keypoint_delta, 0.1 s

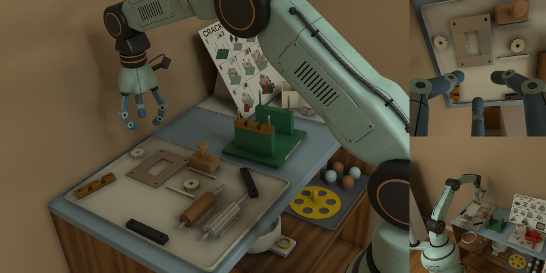R -195 532 985, -2 100 6, 26 6 -96, 43, tips 0 -30 147, 25 15 147, -25 15 147. Base. Camera 713, -5 52 86, 100 9 0

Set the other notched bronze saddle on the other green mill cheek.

R444505484486499494504500511t500500500i500500500m501499500 B500500500
